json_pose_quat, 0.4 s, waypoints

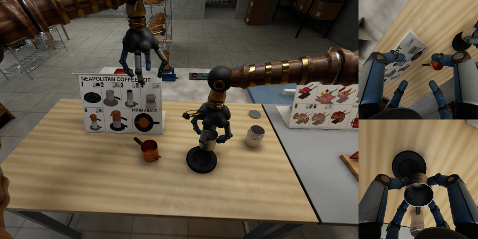R 584 -102 127, 1 0 -100, 88 -48 0, 69, tips 0 -43 179, 45 0 178, 0 46 178, -44 0 178. L 740 180 332, 0 0 -100, 0 -100 0, 100, tips 0 60 179, 59 0 179, 0 -59 179, -59 0 179. Base. Camera 120 5 680, 71 4 -70, 5 -100 0
{"right": {"position": [0.584, -0.102, 0.127], "rotation": [0.001, 0.859, 0.512, 0.002], "gripper": 0.069, "thumb": [0.000, -0.043, 0.179], "index": [0.045, 0.000, 0.178], "middle": [0.000, 0.046, 0.178], "ring": [-0.044, 0.000, 0.178]}, "left": {"position": [0.740, 0.180, 0.332], "rotation": [0.001, -1.000, 0.000, 0.001], "gripper": 0.100, "thumb": [0.000, 0.060, 0.179], "index": [0.059, 0.000, 0.179], "middle": [0.000, -0.059, 0.179], "ring": [-0.059, 0.000, 0.179]}, "base": [0.000, 0.000, 0.000]}

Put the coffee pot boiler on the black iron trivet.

{"right": {"position": [0.543, -0.079, 0.115], "rotation": [-0.002, 0.917, 0.399, 0.002], "gripper": 0.055, "thumb": [0.000, -0.030, 0.174], "index": [0.028, 0.000, 0.173], "middle": [0.000, 0.027, 0.172], "ring": [-0.028, 0.000, 0.173]}, "left": {"index": [0.060, 0.000, 0.179], "middle": [0.000, -0.060, 0.179], "ring": [-0.060, 0.000, 0.179]}}
